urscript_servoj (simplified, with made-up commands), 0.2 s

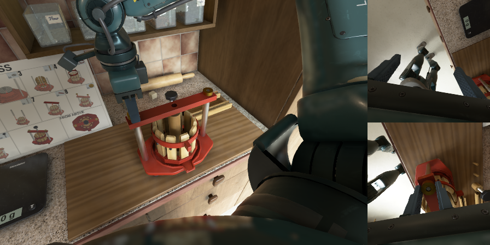R joints 135 33 -126 111 -57 72 166, 405 -142 1146, 0 0 -100, 96 -26 0, 28. L joints 134 71 -94 127 -55 111 -78, 282 280 1244, 0 0 -100, 65 -76 0, 110. Torso joints 480. Base. Head -38 45. Camera 94 -51 1410, 56 -44 -70, -61 -79 0
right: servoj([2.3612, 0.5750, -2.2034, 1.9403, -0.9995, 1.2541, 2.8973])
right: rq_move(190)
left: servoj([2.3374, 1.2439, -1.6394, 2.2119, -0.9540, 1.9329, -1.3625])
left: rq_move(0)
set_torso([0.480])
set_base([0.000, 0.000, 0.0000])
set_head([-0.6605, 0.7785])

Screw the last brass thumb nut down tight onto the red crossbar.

right: servoj([2.3619, 0.5763, -2.2011, 1.9412, -1.0000, 1.2475, 2.8985])
right: rq_move(162)
